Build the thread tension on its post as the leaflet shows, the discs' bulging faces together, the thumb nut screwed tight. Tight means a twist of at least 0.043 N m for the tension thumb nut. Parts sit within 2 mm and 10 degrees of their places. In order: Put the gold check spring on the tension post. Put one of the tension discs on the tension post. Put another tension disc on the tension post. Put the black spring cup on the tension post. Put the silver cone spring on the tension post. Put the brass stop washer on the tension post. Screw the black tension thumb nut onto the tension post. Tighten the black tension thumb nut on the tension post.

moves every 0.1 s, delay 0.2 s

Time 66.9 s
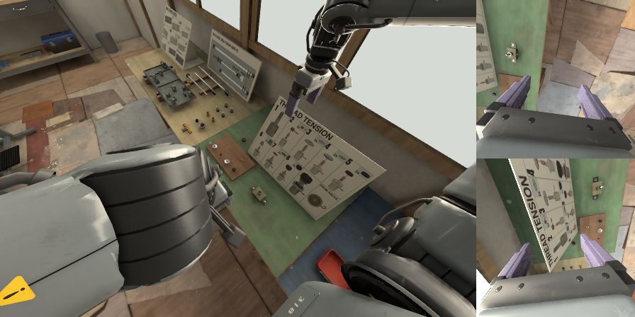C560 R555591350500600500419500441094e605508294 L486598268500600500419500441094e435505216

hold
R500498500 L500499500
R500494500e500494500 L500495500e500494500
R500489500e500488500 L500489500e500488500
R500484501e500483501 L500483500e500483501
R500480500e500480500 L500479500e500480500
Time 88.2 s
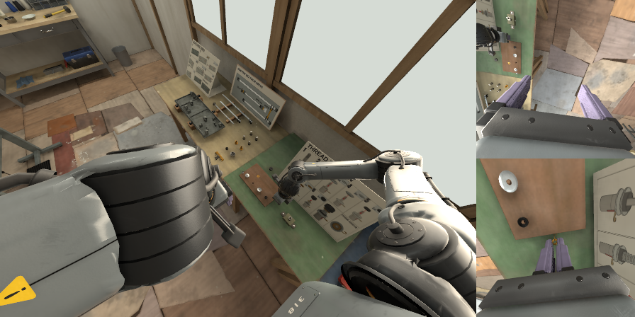C560 R553716309500600500580500560010e616607302 L481601269500600500420500440094e430507216

R493501508
R495502507
R495503507
R495504506
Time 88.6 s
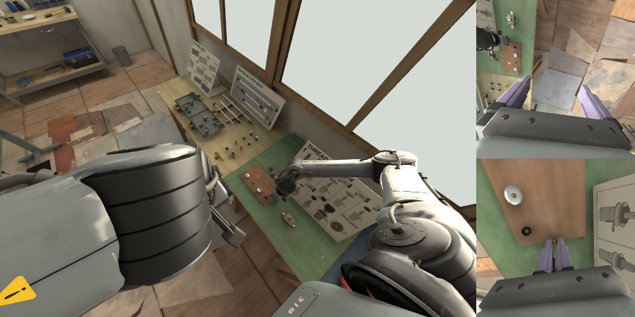C560 R551716312500600500580500560010e615608303 L481601269500600500420500440094e430507216

R496504504
R499503502
hold
hold
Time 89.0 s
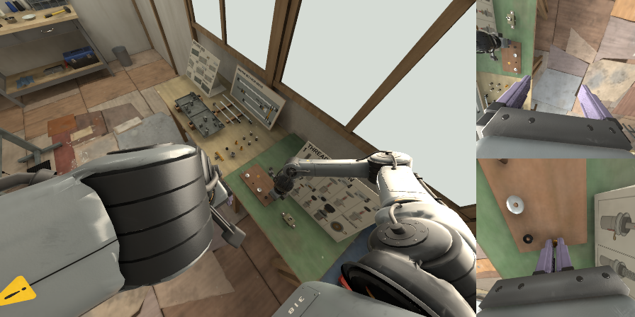C560 R549717314500600500580500560010e613610303 L481601269500600500420500440094e430507216

R500501500500500500512
hold
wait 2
R501500499
hold
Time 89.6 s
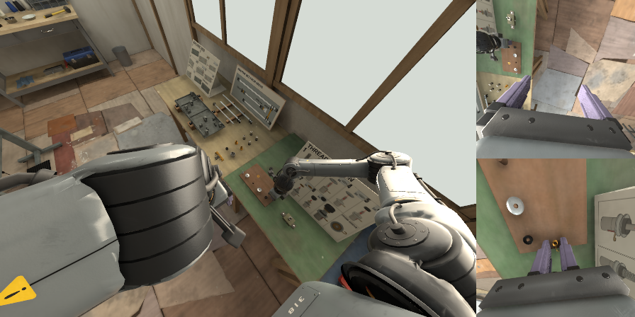C560 R549717314500600500580500560022e613610303 L481601269500600500420500440094e430507216

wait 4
R499500501
R498499502500499500494
R497499503
R498499502
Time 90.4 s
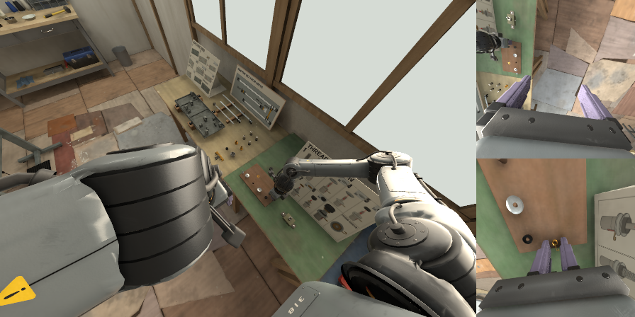C560 R549717314500600500580500560022e613610303 L481601269500600500420500440094e430507216

R499499501
hold
hold
R500500500500500500493
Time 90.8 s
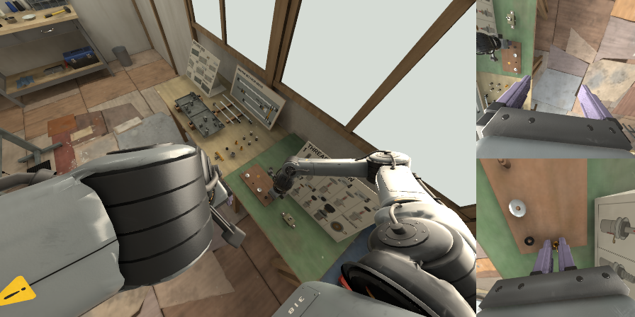C560 R548717315500600500579500561016e612610303 L481601269500600500420500440094e430507216

hold
hold
hold
R500495500
R500488500
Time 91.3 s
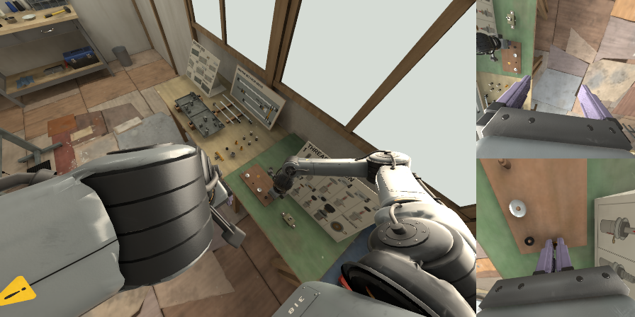C560 R548717315500600500579500561010e612610303 L481601269500600500420500440094e430507216

R501478499
R503469495
R508464484
R514466472500501499500
